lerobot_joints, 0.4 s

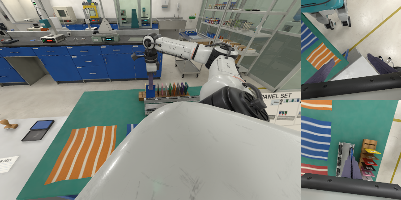R joints 119 92 -113 95 -90 96 -29, 361 -552 170, 0 0 -100, 53 -85 0, 3. L joints 128 40 -101 103 -59 97 -118, 406 173 338, 0 0 -100, 0 100 0, 128. Torso joints 394. Base. Head -62 42. Camera 109 -74 550, 35 -66 -67, -88 -47 0
{"right_j1.pos": 119.0, "right_j2.pos": 91.6, "right_j3.pos": -112.9, "right_j4.pos": 95.2, "right_j5.pos": -90.2, "right_j6.pos": 96.2, "right_j7.pos": -28.6, "right_grip.pos": 2, "left_j1.pos": 127.5, "left_j2.pos": 40.1, "left_j3.pos": -100.8, "left_j4.pos": 102.7, "left_j5.pos": -59.3, "left_j6.pos": 97.3, "left_j7.pos": -118.1, "left_grip.pos": 100, "t1.pos": 394.2, "forward.pos": 0.0, "left.pos": 0.0, "turn_left.pos": 0.0, "pan.pos": -62.0, "tilt.pos": 41.9}

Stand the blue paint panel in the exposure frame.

{"right_j1.pos": 117.9, "right_j2.pos": 91.9, "right_j3.pos": -113.5, "right_j4.pos": 95.6, "right_j5.pos": -90.4, "right_j6.pos": 94.5, "right_j7.pos": -28.4, "right_grip.pos": 0, "left_j1.pos": 127.5, "left_j2.pos": 40.1, "left_j3.pos": -100.8, "left_j4.pos": 102.7, "left_j5.pos": -59.3, "left_j6.pos": 97.3, "left_j7.pos": -118.1, "left_grip.pos": 100, "t1.pos": 394.2, "forward.pos": 0.0, "left.pos": 0.0, "turn_left.pos": 0.0, "pan.pos": -62.0, "tilt.pos": 41.9}
